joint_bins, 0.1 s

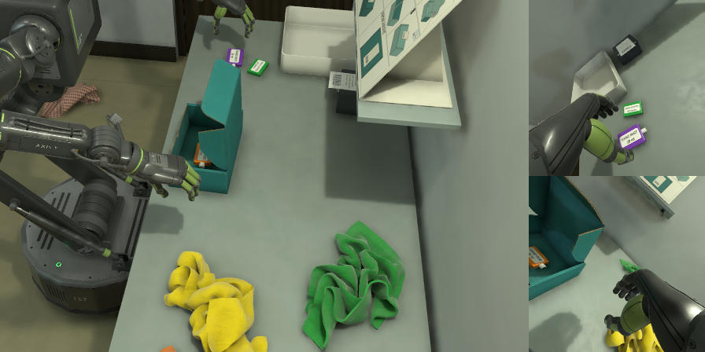R joints 31 109 -47 119 100 -22 -2, 403 -420 960, 16 6 -99, 95 26 17, 42, tips 15 18 124, 21 75 125, 4 75 125, -12 76 122, -28 77 109. L joints 90 68 -97 126 52 -68 70, 451 254 922, -1 -1 -100, -100 -4 1, 77, tips 15 -1 125, 21 -93 125, 4 -93 126, -13 -93 121, -27 -93 107. Torso joints 393. Base. Camera 624 -1335 2028, -2 68 -74, 100 8 4

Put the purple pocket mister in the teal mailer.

128 128 128 128 128 128 128 109 128 128 128 128 128 128 128 128 128 128 128 128 128 128 128 118 128 125 123 117 138 130 203 128 128 128 128 128 128 128 128 128 128 128 128 128 128 128 128 128 128 128
